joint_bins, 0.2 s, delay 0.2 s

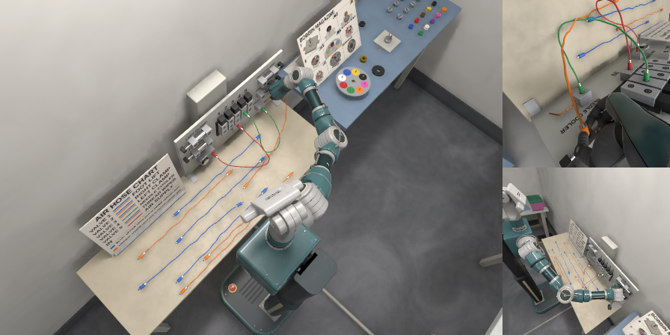R joints 30 61 -11 52 84 -71 -146, 548 -613 187, 64 -37 -67, -2 87 -49, 2, tips 21 34 106, 19 57 108, 6 45 63, -10 43 56, -22 42 51. Torso joints 782. Base. Camera -30 268 1702, 24 -31 -92, -73 -68 4

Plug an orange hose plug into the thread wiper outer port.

127 128 128 128 128 128 128 0 128 124 131 127 131 131 128 128 128 128 128 128 128 128 128 128 128 128 128
